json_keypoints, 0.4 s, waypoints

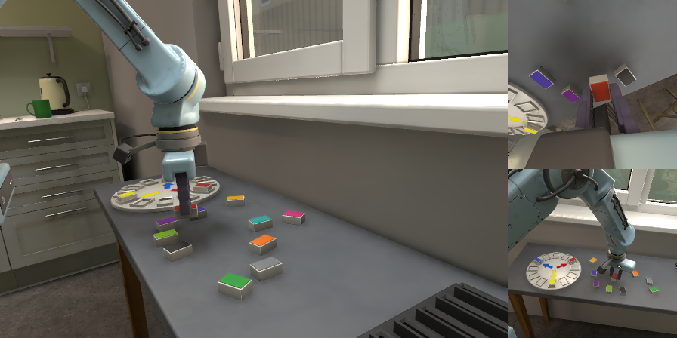R 466 -393 65, -1 0 -100, -35 -94 1, 23. Camera 299 -921 245, 48 85 -24, 86 -51 -7
{"arm": {"points": [466.7, -392.4, 185.5, 473.2, -372.8, 65.3, 458.0, -413.1, 65.6]}}

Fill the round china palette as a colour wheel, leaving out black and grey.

{"arm": {"points": [489.4, -338.8, 186.2, 500.6, -322.9, 66.1, 475.6, -354.1, 66.3]}}
